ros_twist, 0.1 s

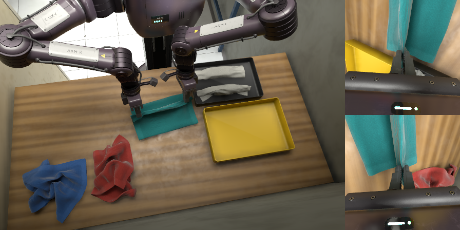R 382 -188 97, 42 2 -91, 91 5 42, 4. L 366 20 99, 42 -2 -91, -91 -6 -42, 4. Base. Camera 723 -164 1012, -31 11 -94, 25 97 3

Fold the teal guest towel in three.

right_twist: {linear: {x: -0.072, y: 0.001, z: -0.090}, angular: {x: 0.08, y: -0.16, z: -0.02}}
right_gripper: {position: 0.000}
left_twist: {linear: {x: -0.080, y: 0.002, z: -0.095}, angular: {x: 0.06, y: -0.21, z: 0.01}}
left_gripper: {position: 0.000}
cmd_vel: {linear: {x: 0.000, y: 0.000}, angular: {z: 0.00}}
